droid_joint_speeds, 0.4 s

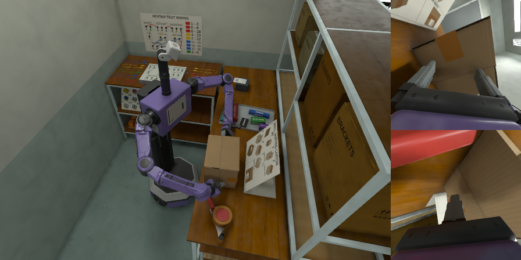R joints 72 49 104 66 -27 -77 -36, 636 -217 87, 16 79 -59, -89 37 26, 0. L joints 87 63 57 116 74 -36 73, 490 84 89, 47 -88 -1, -45 -25 86, 94. Torso joints 784. Base. Camera 927 -859 1276, -42 56 -72, 81 59 -1

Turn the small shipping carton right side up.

[-0.01, -0.01, 0.02, -0.01, -0.01, -0.01, 0.00, 1.00, -0.15, 0.03, 0.18, -0.01, -0.14, 0.07, -1.90, 0.00, 0.000, 0.000, 0.000, 0.000]
